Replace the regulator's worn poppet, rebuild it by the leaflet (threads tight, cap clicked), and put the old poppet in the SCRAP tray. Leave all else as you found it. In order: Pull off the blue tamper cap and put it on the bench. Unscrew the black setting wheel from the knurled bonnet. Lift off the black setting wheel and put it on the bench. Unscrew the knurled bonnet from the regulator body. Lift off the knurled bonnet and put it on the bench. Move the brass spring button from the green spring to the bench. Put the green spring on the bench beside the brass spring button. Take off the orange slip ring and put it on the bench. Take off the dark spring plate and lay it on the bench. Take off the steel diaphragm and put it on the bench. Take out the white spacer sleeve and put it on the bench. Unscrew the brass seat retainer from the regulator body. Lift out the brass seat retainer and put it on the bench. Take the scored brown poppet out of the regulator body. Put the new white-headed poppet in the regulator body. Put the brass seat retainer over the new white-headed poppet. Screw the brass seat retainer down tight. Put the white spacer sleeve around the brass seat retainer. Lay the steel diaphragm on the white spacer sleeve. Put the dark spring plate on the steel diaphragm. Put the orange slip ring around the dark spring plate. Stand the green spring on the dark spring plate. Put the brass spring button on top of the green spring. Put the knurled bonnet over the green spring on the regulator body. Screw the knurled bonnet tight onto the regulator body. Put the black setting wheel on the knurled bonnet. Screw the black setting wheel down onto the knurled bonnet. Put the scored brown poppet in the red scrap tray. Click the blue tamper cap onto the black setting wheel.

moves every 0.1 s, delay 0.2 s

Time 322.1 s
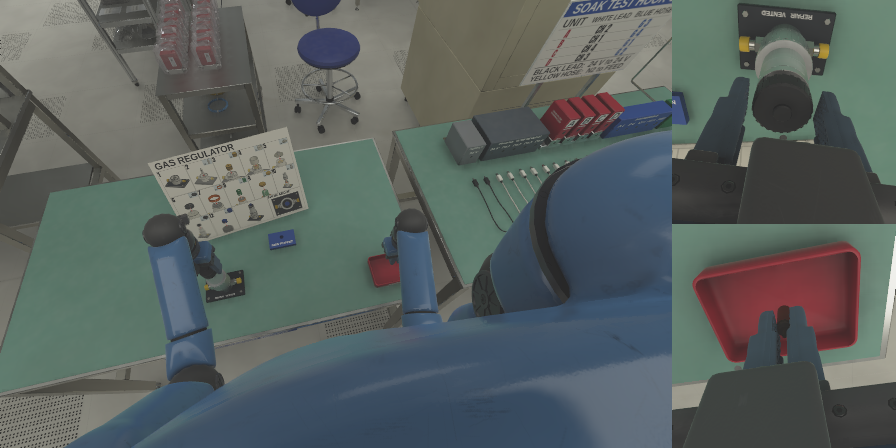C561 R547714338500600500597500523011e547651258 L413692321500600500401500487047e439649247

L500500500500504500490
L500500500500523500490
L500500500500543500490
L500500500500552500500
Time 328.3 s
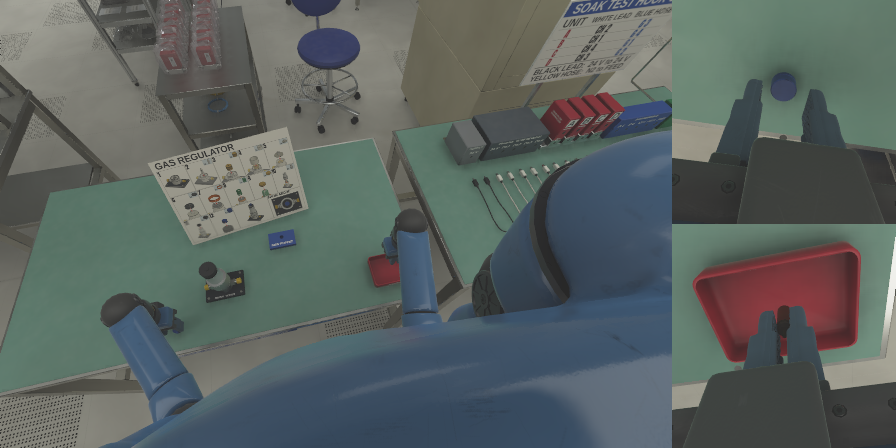C561 R547714338500600500597500523011e547651258 L383723287500600500597500522034e440651232

L500511500
L500507500
hold
hold
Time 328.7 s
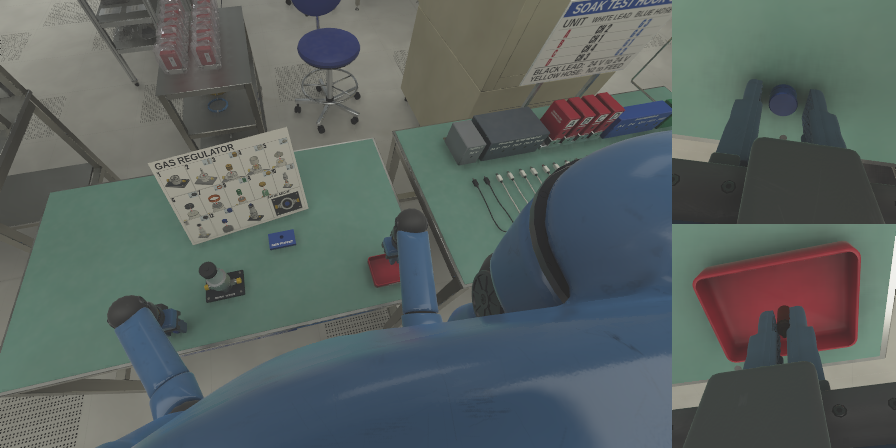C561 R547714338500600500597500523011e547651258 L383728287500600500597500522034e439651233

L500499500500500500466
hold
hold
hold
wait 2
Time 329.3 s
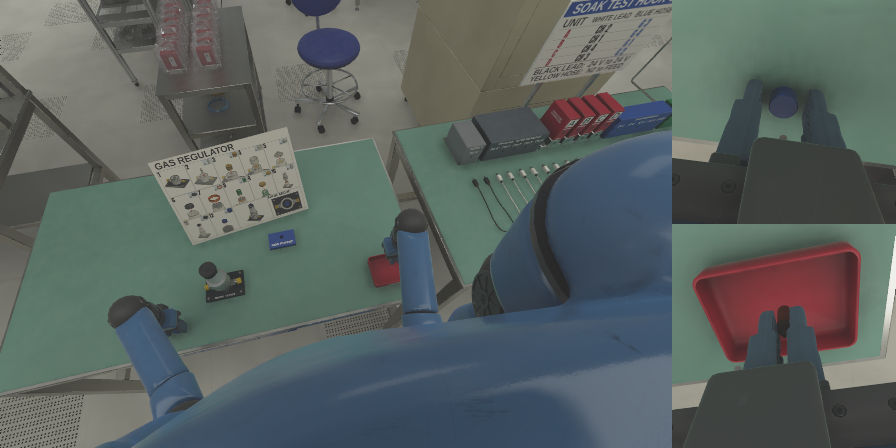C561 R547714338500600500597500523011e547651258 L383728288500600500597500522021e439651233

hold
L500496500
L500491500
L501483500
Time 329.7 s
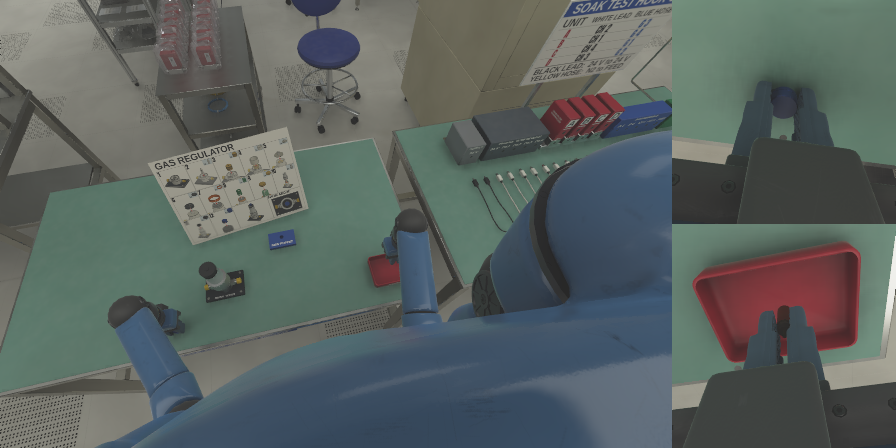C561 R547714338500600500597500523011e547651258 L383727288500600500597500522021e439651233

L501474501
L505468505
L510466510
L515466517
